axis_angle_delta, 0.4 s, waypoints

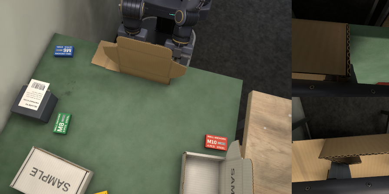R 475 -56 828, 15 0 -99, -1 100 -1, 0. L 516 135 822, 59 0 -81, 0 100 0, 9. Base. Camera 961 142 1629, -34 -9 -93, -28 96 1

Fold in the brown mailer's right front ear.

right position: -1.4 1.5 0.8; rotation: 0.02 1.00 0.00 6.6
left position: 0.0 -0.1 -0.3; rotation: -0.47 -0.88 0.06 0.6; gripper: 0.1
base: 0.0 0.0 0.0
